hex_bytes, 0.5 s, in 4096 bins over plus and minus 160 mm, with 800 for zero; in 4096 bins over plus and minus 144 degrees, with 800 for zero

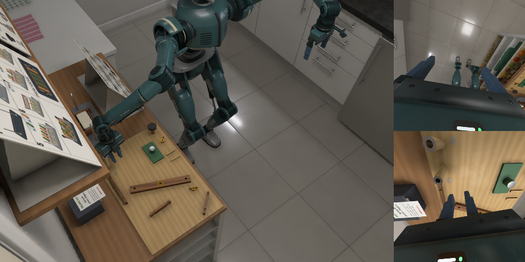R -340 1286 788, 13 99 -10, 67 -1 74, 24. L 525 1012 1170, 0 100 0, -76 0 -65, 110. Base. Camera 1403, 1 81 59, 100 -1 0

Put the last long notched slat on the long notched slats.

7057858B681E800885C75800800800800800800000800800800
